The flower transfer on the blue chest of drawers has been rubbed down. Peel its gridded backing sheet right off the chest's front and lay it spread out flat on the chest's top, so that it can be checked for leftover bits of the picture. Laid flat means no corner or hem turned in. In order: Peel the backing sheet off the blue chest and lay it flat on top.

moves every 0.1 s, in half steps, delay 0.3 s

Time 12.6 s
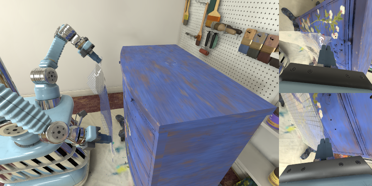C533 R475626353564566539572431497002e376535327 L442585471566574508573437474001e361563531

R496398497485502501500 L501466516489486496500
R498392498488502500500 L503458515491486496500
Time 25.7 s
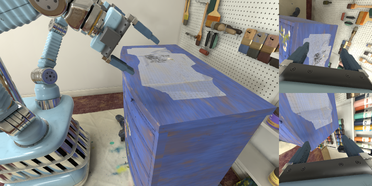C533 R508533346579559518559419505094e388533336 L473533503579559519558419511093e365547515

hold
hold
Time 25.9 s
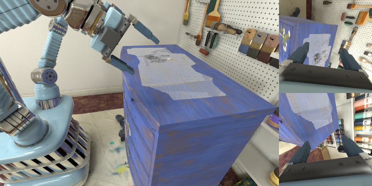C533 R508533346579559518559419505094e388533336 L473533503579559519558419511093e365547515

done
